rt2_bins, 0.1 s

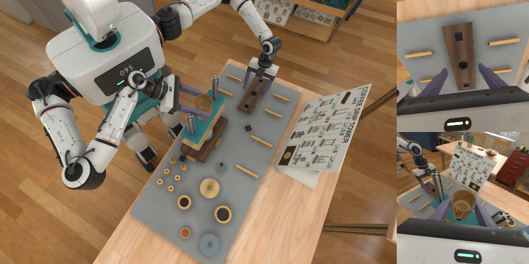R 360 157 318, 52 63 -57, 77 -64 0, 67. L 341 505 73, 6 -16 -99, 94 35 0, 98. Base. Camera 668 -91 970, -34 22 -91, 64 77 -5

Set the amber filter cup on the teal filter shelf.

0 128 128 122 128 128 128 141 128 128 128 128 128 128 59 128 128 128
